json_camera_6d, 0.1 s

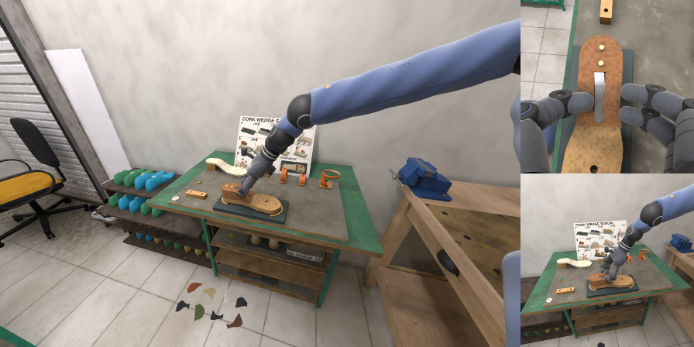R -64 60 675, -51 67 55, 27 -48 84, 30, tips 0 -27 158, 15 25 160, -15 26 160. Base. Head -9 30. Camera 474, 0 -87 -50
{"arm": {"position": [-0.064, 0.060, 0.675], "rotation": [-0.820, -0.568, -0.065, 0.267, -0.480, 0.836], "gripper": 0.030, "thumb": [0.000, -0.027, 0.158], "index": [0.015, 0.025, 0.160], "middle": [-0.015, 0.026, 0.160]}, "base": [0.000, 0.000, 0.000], "head": [-0.164, 0.519]}

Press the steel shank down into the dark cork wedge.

{"arm": {"position": [-0.064, 0.060, 0.679], "rotation": [-0.820, -0.568, -0.063, 0.269, -0.480, 0.835], "gripper": 0.031, "thumb": [0.000, -0.027, 0.159], "index": [0.015, 0.025, 0.160], "middle": [-0.015, 0.025, 0.160]}, "base": [0.000, 0.000, 0.000], "head": [-0.162, 0.521]}
